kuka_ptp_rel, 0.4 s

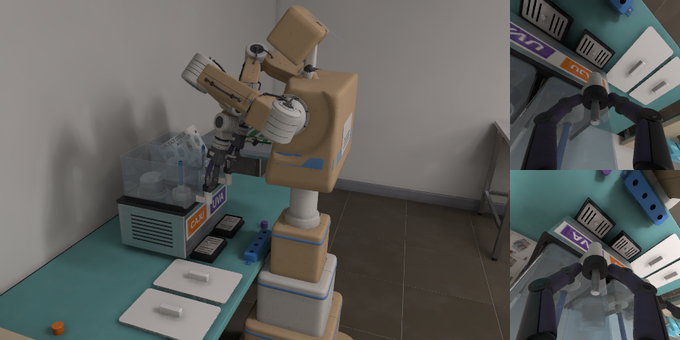R joints 112 9 -121 125 -52 -13 73, 328 -92 272, 22 17 -96, -60 80 0, 37, tips 0 -27 145, 0 27 146. L joints 113 -10 -119 112 -66 3 155, 329 92 272, 22 16 -96, -60 80 -1, 35, tips 0 27 145, 0 -25 146. Torso joints 590. Base. Camera -260 1303 868, 30 -88 -37, -94 -34 3

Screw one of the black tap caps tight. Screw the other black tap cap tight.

R: PTP_REL {A1 0.23, A2 -14.02, A3 3.84, A4 -6.82, A5 -13.74, A6 7.09, A7 55.71}
R: GRIP(18.3)
R: SET_thumb({thumb_x 0.0, thumb_y 13.0, thumb_z -4.7})
R: SET_index({index_x 0.0, index_y -18.3, index_z -7.8})
L: PTP_REL {A1 1.50, A2 10.43, A3 -2.72, A4 11.58, A5 10.23, A6 -12.85, A7 -46.31}
L: GRIP(18.3)
L: SET_thumb({thumb_x 0.0, thumb_y -4.2, thumb_z -1.3})
L: SET_index({index_x 0.0, index_y 5.7, index_z -2.5})
SET_torso({t1 -1.6})
